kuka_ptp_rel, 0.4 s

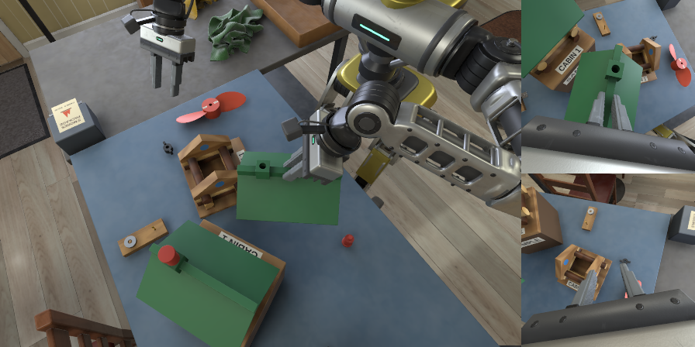R joints 90 66 -70 111 -97 83 30, 489 -278 255, 48 13 -87, 26 -97 0, 42. L joints 98 44 -78 114 -89 75 24, 448 78 257, 33 -37 -87, -74 -67 0, 13. Torso joints 360. Base. Camera 673 261 771, -31 -37 -88, -72 69 -4

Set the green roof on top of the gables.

L: PTP_REL {A1 -5.30, A2 -17.92, A3 0.63, A4 -20.16, A5 6.47, A6 -1.93, A7 -30.47}
L: GRIP(0.2)
